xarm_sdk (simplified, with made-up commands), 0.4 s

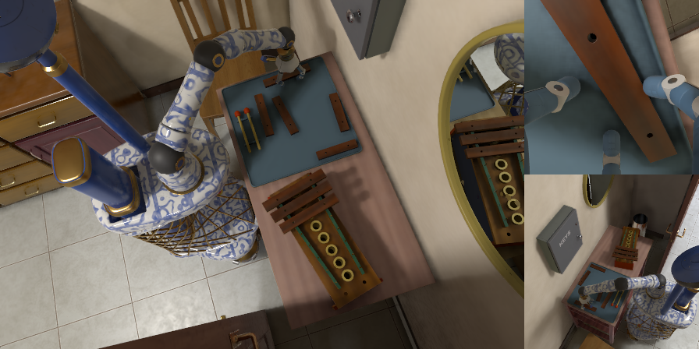R 560 311 25, 1 1 -100, 83 56 1, 64, tips 0 -40 147, 35 20 147, -34 20 147. Base. Camera 340 -539 1400, -1 33 -94, 95 -30 -11
arm.set_servo_cartesian([559.6, 310.7, 25.0, 179.3, 0.1, 123.9])
arm.set_gripper_position(381)
arm.move_thumb(0.0, -39.9, 146.9)
arm.move_index(35.0, 19.8, 146.6)
arm.move_middle(-34.2, 19.7, 146.6)
base.move(0.0, 0.0, 0.0)

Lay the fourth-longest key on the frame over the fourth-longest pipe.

arm.set_servo_cartesian([560.0, 305.4, 23.7, 179.3, 0.2, 123.8])
arm.set_gripper_position(378)
arm.move_thumb(0.0, -39.7, 146.9)
arm.move_index(33.7, 19.5, 146.5)
arm.move_middle(-33.7, 19.7, 146.9)
base.move(0.1, -0.1, 0.0)
